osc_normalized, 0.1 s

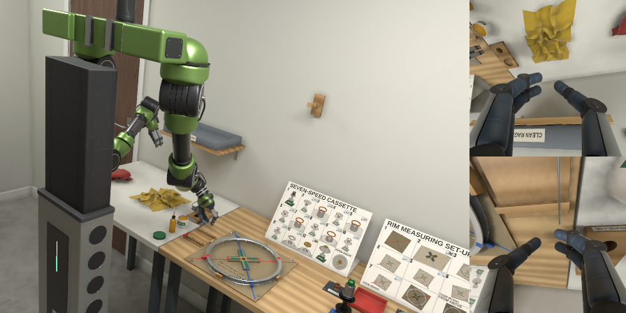R 558 -44 40, 24 -13 -96, 1 99 -13, 20, tips 0 -19 145, 12 18 147, -12 18 147. L 544 342 324, 36 -11 -93, 31 95 0, 18, tips 0 18 145, 12 -17 147, -12 -17 147. Base. Camera -751 -993 914, 79 52 -31, 59 -80 16

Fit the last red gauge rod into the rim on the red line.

[-0.017, -0.001, -0.014, 0.000, 0.000, 0.000, 0.67, 0.000, 0.000, 0.000, 0.000, 0.000, 0.000, 0.000, 0.000, 0.000, 0.000, 0.000, 0.000, 0.000, 0.000, 0.000, 0.71, 0.000, 0.000, 0.000, 0.000, 0.000, 0.000, 0.000, 0.000, 0.000, 0.000, 0.000, 0.000]
